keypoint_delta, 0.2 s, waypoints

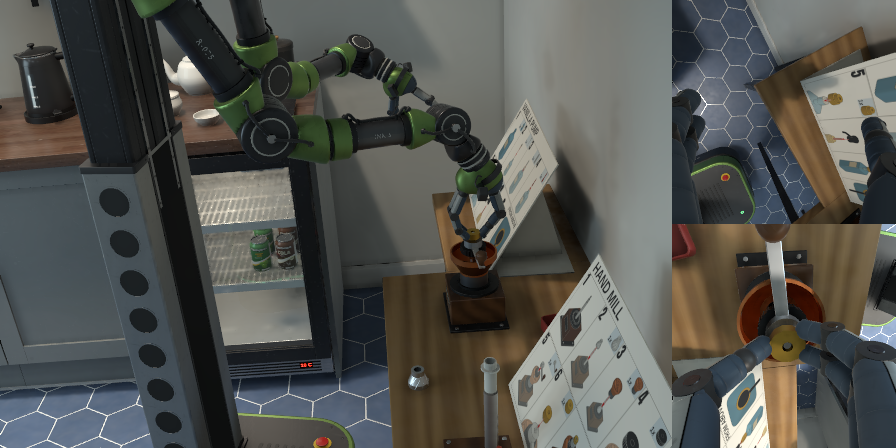R 198 781 1445, -10 99 -1, -99 -10 -3, 19, tips 0 -18 144, 12 18 146, -12 18 146. L 142 746 2017, 41 91 10, 79 -30 -54, 126, tips 0 75 145, 12 -74 147, -12 -74 147. Base. Camera 974, -5 45 89, 99 10 0

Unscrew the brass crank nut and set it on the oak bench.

R499498500486498499514501501t500509497i500493498m500492498 L499500500 B500500500
